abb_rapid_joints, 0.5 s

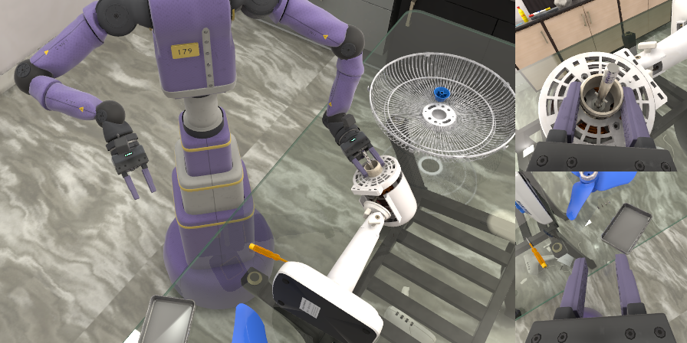R joints 31 66 -48 130 24 -50 -129, 389 -159 290, 77 26 -58, 32 -95 0, 28. L joints 45 63 -123 79 -56 -81 -37, 326 394 164, 96 29 -5, 24 -89 -38, 38. Torso joints 474. Camera 1139 -38 1259, -61 11 -78, 18 98 -1
T_ROB_R: MoveAbsJ [31.1,65.9,-48.0,129.6,24.0,-49.6,-129.4], vmax, fine, tool0;
T_ROB_R: g_MoveTo 27.5;
T_ROB_L: MoveAbsJ [45.4,62.8,-122.9,79.4,-56.1,-81.3,-37.0], vmax, fine, tool0;
T_ROB_L: g_MoveTo 37.8;
Set_torso [473.7];

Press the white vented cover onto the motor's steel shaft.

T_ROB_L: MoveAbsJ [45.2,62.0,-122.6,77.7,-55.1,-79.7,-36.8], vmax, fine, tool0;
T_ROB_L: g_MoveTo 0.3;
